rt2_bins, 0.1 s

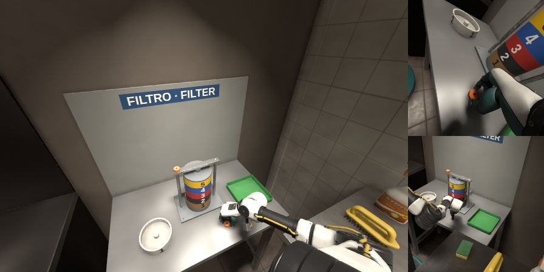R 320 -418 28, 0 0 -100, 87 50 0, 11, tips 16 29 124, 16 64 125, 6 45 62, -10 43 56, -22 42 51. Base. Camera 60 -63 790, 66 -54 -52, -63 -78 0

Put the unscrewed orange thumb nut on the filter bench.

0 128 129 127 128 128 128 255 128 128 128 128 128 128 128 128 128 128 128 128 128 128 128 128 128 128
